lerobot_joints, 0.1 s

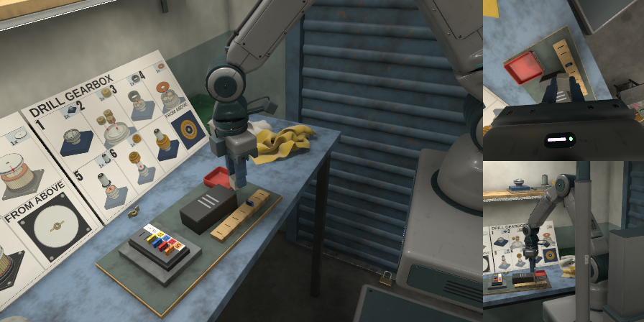R joints -8 30 13 110 -10 42 -31, 511 150 99, -1 0 -100, -85 53 1, 23. Torso joints 499. Base. Camera 196 680 557, 41 -72 -56, -89 -45 -7
{"j1.pos": -7.9, "j2.pos": 30.0, "j3.pos": 13.1, "j4.pos": 109.6, "j5.pos": -9.7, "j6.pos": 42.0, "j7.pos": -31.4, "grip.pos": 21, "t1.pos": 499.4, "forward.pos": 0.0, "left.pos": 0.0, "turn_left.pos": 0.0}

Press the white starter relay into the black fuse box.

{"j1.pos": -15.4, "j2.pos": 34.3, "j3.pos": 8.8, "j4.pos": 100.9, "j5.pos": -7.3, "j6.pos": 45.9, "j7.pos": -14.2, "grip.pos": 19, "t1.pos": 499.4, "forward.pos": -0.1, "left.pos": 0.0, "turn_left.pos": 0.0}
